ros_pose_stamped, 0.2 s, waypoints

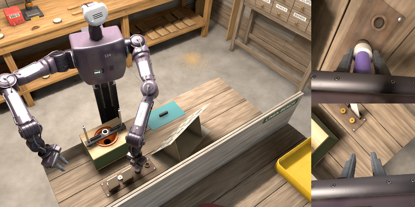R 553 -332 1003, 18 38 -91, 90 -43 0, 30. L 558 47 782, 0 0 -100, 78 63 0, 41. Base. Camera 1387 -117 2231, -65 22 -73, 33 94 -1
right_pose: {position: {x: 0.5528, y: -0.3316, z: 1.0025}, orientation: {x: -0.826, y: -0.521, z: -0.181, w: 0.116}}
right_gripper: {position: 0.0302}
left_pose: {position: {x: 0.5579, y: 0.0470, z: 0.7819}, orientation: {x: -0.431, y: -0.902, z: -0.001, w: 0.002}}
left_gripper: {position: 0.0406}
base: {forward: 0.0000, left: 0.0000, turn_left: 0.000}

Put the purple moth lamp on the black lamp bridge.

left_pose: {position: {x: 0.5580, y: 0.0470, z: 0.7818}, orientation: {x: -0.431, y: -0.902, z: 0.000, w: 0.002}}
left_gripper: {position: 0.0000}
